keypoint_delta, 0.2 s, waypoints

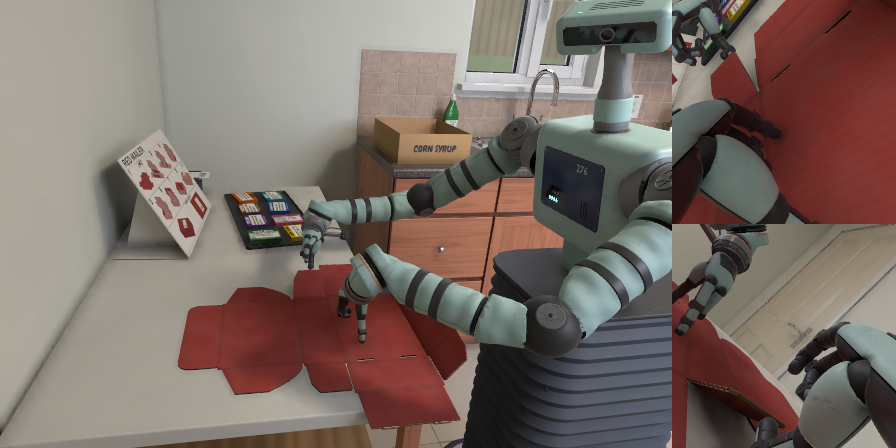R -44 506 1018, -12 74 -66, -13 -67 -73, 28, tips 13 11 90, 13 68 91, 5 36 63. L 54 548 842, -1 100 0, 41 0 -91, 62, tips 14 12 102, 13 -89 103, 5 -36 62. Base. Camera 1359, 2 36 93, 100 -5 0

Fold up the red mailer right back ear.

R499529500499498499500505505t500500500i500500501m500500500 L501513499496500513506501484t503492502i500515504m500500500 B499500500
